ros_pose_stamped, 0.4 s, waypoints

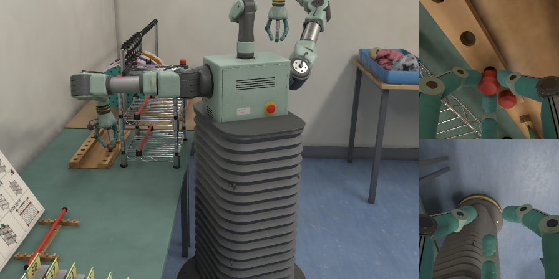R 520 -379 453, 0 0 -100, -82 -57 0, 36, tips 0 -26 147, 22 13 147, -23 13 147. L 427 446 57, 0 -10 -99, 39 92 -9, 21, tips 0 19 145, 16 -9 145, -16 -9 145. Base. Camera -1642 746 850, 88 -32 -35, -34 -94 0
right_pose: {position: {x: 0.5200, y: -0.3793, z: 0.4534}, orientation: {x: -0.886, y: 0.463, z: 0.000, w: 0.001}}
right_gripper: {position: 0.0361}
right_thumb: {thumb_x: 0.0000, thumb_y: -0.0256, thumb_z: 0.1469}
right_index: {index_x: 0.0224, index_y: 0.0133, index_z: 0.1468}
right_middle: {middle_x: -0.0230, middle_y: 0.0132, middle_z: 0.1470}
left_pose: {position: {x: 0.4269, y: 0.4455, z: 0.0569}, orientation: {x: 0.198, y: 0.979, z: -0.050, w: 0.008}}
left_gripper: {position: 0.0212}
left_thumb: {thumb_x: 0.0000, thumb_y: 0.0189, thumb_z: 0.1455}
left_index: {index_x: 0.0163, index_y: -0.0092, index_z: 0.1451}
left_middle: {middle_x: -0.0160, middle_y: -0.0086, middle_z: 0.1449}
base: {forward: 0.0000, left: 0.0000, turn_left: 0.000}

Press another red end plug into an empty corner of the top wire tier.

right_pose: {position: {x: 0.5201, y: -0.3791, z: 0.4534}, orientation: {x: -0.886, y: 0.463, z: 0.000, w: 0.001}}
right_gripper: {position: 0.0351}
right_index: {index_x: 0.0225, index_y: 0.0132, index_z: 0.1469}
right_middle: {middle_x: -0.0229, middle_y: 0.0133, middle_z: 0.1470}
left_pose: {position: {x: 0.4274, y: 0.4447, z: 0.2183}, orientation: {x: 0.198, y: 0.979, z: -0.050, w: 0.008}}
left_gripper: {position: 0.0064}
left_thumb: {thumb_x: 0.0000, thumb_y: 0.0053, thumb_z: 0.1391}
left_index: {index_x: -0.0006, index_y: 0.0002, index_z: 0.1360}
left_middle: {middle_x: 0.0007, middle_y: 0.0006, middle_z: 0.1359}
